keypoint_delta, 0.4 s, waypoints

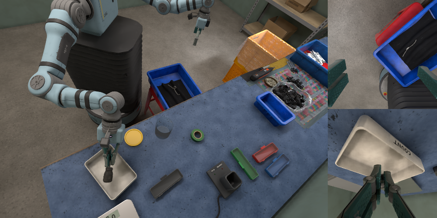R -121 624 146, -5 81 -59, 100 1 -7, 4. L 282 601 914, 0 100 0, -24 0 -97, 120. Camera 704, 11 85 52, 99 -13 0

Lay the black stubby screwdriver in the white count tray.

R500531502508499497499499498 L500500500
